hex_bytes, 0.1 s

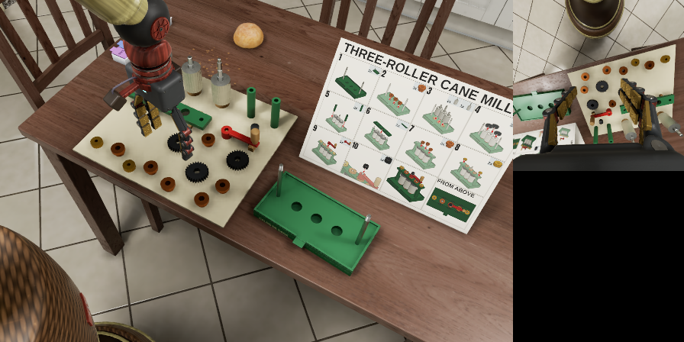R -163 687 558, 0 100 0, -75 0 66, 91. Camera 898, 1 82 57, 100 -1 0

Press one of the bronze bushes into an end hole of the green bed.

7FF83D88F80C7FE627937
